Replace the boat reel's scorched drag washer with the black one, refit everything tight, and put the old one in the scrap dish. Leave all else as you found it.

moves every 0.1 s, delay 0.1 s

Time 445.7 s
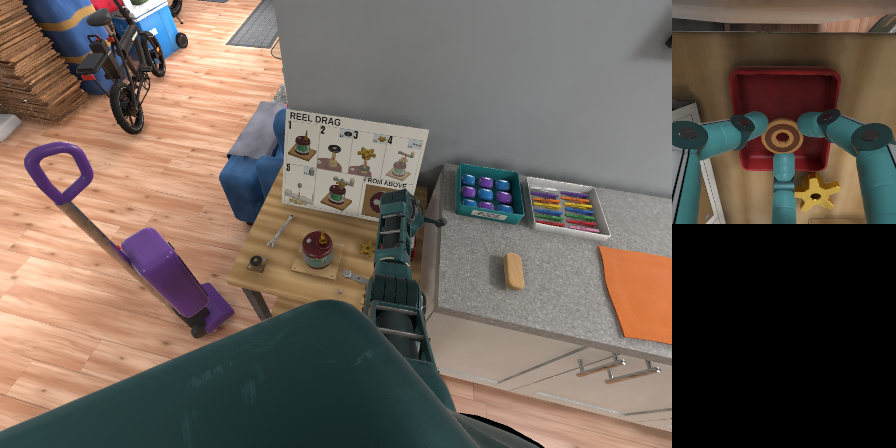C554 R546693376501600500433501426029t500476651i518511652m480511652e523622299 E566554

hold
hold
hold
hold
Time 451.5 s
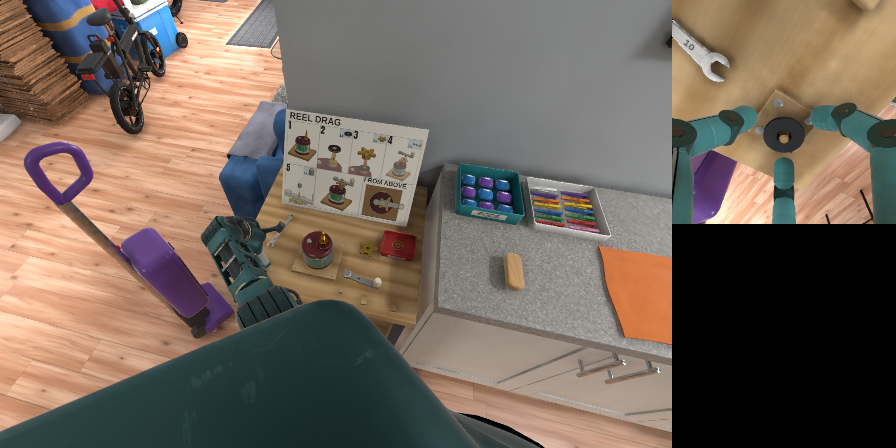C554 R442695360500600500483500402050t500467653i529517652m471517652e475619290 E566554

R500500500t500503500i498499500m502499500
Rt500505500i496497500m504498500
Rt500505500
Rt500505500i496497500m504498500
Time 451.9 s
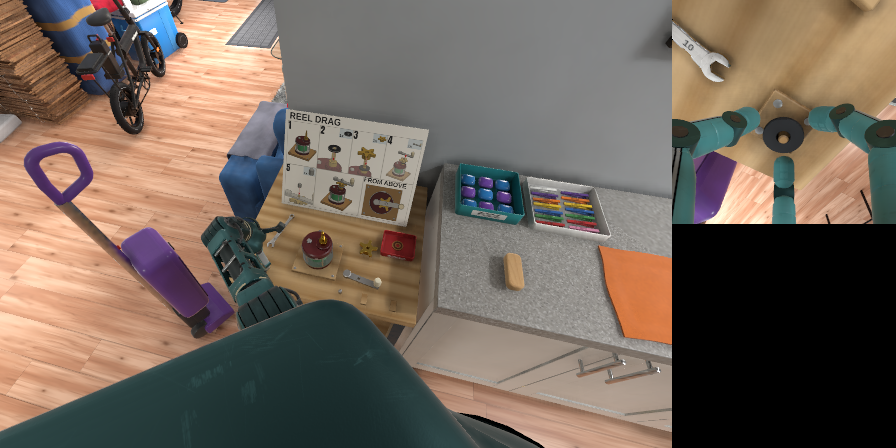C554 R442695360500600500483500402043t500471653i526515652m474515652e475619290 E566554

Rt500505500i496497500m504498500
Rt500505500i496497500m504498500
Rt500505500i496497500m504498500
Rt500505500i496497500m504498500
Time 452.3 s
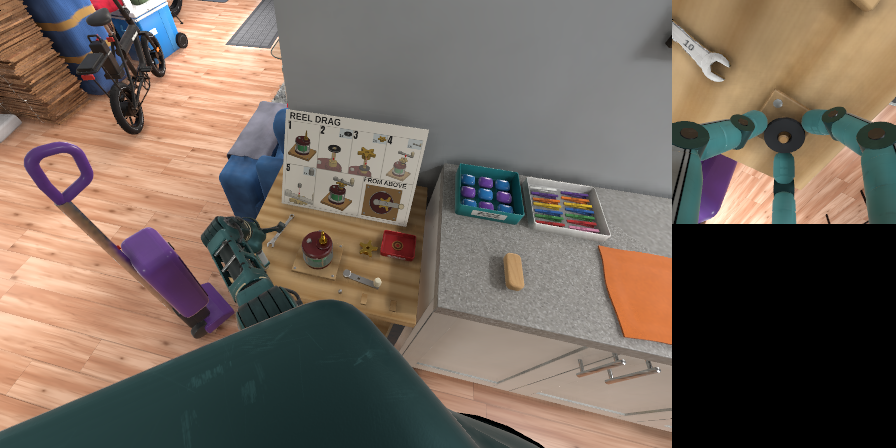C554 R442695360500600500483500402032t500477653i521512653m478513652e475619290 E566554

Rt500501500i499500500m502499500
Rt500504498i495497498m505497498
Rt500508496i489494495m510494495
Rt500511495i485492493m514492493
Ri486492493
